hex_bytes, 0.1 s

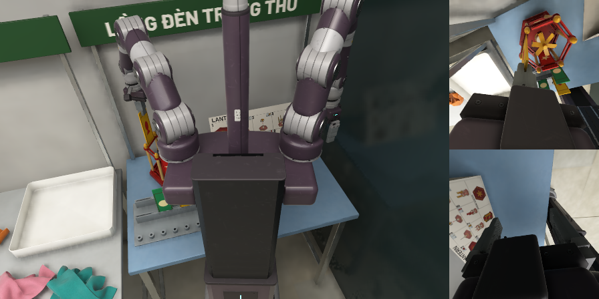R 333 761 885, 0 100 0, 34 0 -94, 94. L -400 796 1093, 0 100 -1, 95 -1 -30, 3. Base. Camera 1140, -3 69 72, 100 5 0

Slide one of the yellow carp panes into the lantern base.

8008008008008008000008007FC85A800800800FFF800800800
